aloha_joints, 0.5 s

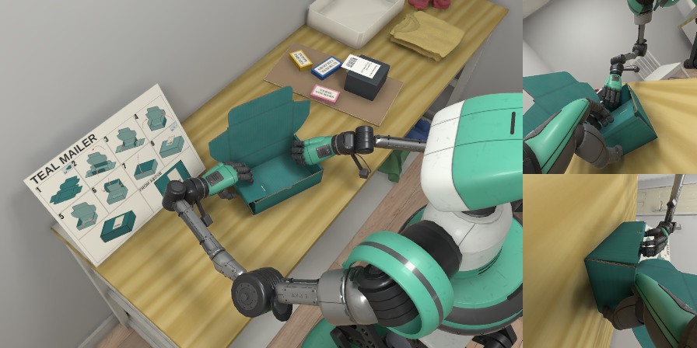R joints 30 39 -43 114 25 -45 -43, 541 -88 29, 75 -17 -64, 18 98 -5, 6, tips 17 42 123, 21 63 124, 4 62 124, -12 61 121, -28 63 109. L joints 53 29 -28 57 108 -92 -89, 546 152 62, -4 -52 -85, 10 85 -53, 44, tips 15 -17 124, 21 -76 125, 4 -76 125, -12 -77 122, -27 -79 109. Torso joints 230. Base. Camera -33 614 1149, 43 -40 -81, -67 -74 1
[0.921, 0.504, -0.492, 0.992, 1.890, -1.604, -1.552, 0.45, 0.015, -0.017, 0.124, 0.021, -0.076, 0.125, 0.004, -0.076, 0.125, -0.012, -0.077, 0.122, -0.027, -0.079, 0.109, 0.522, 0.689, -0.756, 1.991, 0.437, -0.792, -0.752, 0.06, 0.017, 0.042, 0.123, 0.021, 0.063, 0.124, 0.004, 0.062, 0.124, -0.012, 0.061, 0.121, -0.028, 0.063, 0.109, 0.230, 0.000, 0.000, 0.000]

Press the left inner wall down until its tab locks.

[0.877, 0.499, -0.451, 1.040, 1.893, -1.549, -1.632, 0.27, 0.015, -0.016, 0.124, 0.021, -0.078, 0.125, 0.005, -0.059, 0.121, -0.012, -0.078, 0.122, -0.027, -0.080, 0.109, 0.503, 0.710, -0.744, 1.989, 0.469, -0.735, -0.750, 0.00, 0.016, 0.050, 0.120, 0.021, 0.062, 0.124, 0.004, 0.060, 0.123, -0.012, 0.061, 0.121, -0.028, 0.063, 0.109, 0.230, 0.000, 0.000, 0.000]
